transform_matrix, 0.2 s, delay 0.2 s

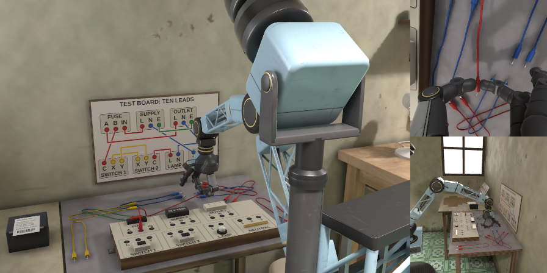R 796 -135 862, 7 1 -100, 100 6 7, 5, tips 0 -17 157, 30 112 166, 0 12 159, -30 112 166. Camera -469 645 1519, 82 -51 -27, -53 -85 0
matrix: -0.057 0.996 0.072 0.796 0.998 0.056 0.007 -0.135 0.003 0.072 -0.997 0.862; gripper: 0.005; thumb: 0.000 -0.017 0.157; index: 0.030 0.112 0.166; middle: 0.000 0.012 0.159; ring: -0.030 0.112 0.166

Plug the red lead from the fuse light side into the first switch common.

matrix: -0.046 0.996 0.075 0.788 0.998 0.043 0.049 -0.099 0.046 0.077 -0.996 0.928; gripper: 0.000; thumb: 0.000 -0.011 0.155; index: 0.030 0.107 0.170; middle: 0.000 0.003 0.155; ring: -0.030 0.107 0.170
